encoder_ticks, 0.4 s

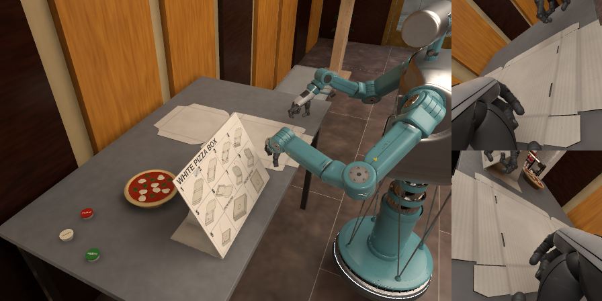R joints 42 20 -33 102 44 -74 -9, 536 -70 51, 8 9 -99, 64 76 12, 29, tips 16 17 107, 16 77 108, 6 43 74. L joints 44 56 -36 95 84 -56 -32, 537 283 50, 8 -10 -99, -64 76 -12, 28, tips 16 -17 107, 16 -77 108, 6 -44 75. Torso joints 258. Base. Camera 206 1326 885, 37 -72 -59, -89 -45 -2
2531,2278,1671,3208,2553,1211,1941,29,16,17,107,16,77,108,6,43,74,2546,2684,1639,3133,3008,1405,1689,28,16,-17,107,16,-77,108,6,-44,75,258,0,0,2048

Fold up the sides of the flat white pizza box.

2506,2274,1662,3186,2539,1255,1922,29,16,16,106,16,78,108,6,43,75,2525,2668,1632,3115,2994,1434,1667,28,16,-17,107,15,-77,108,6,-44,75,258,0,0,2048
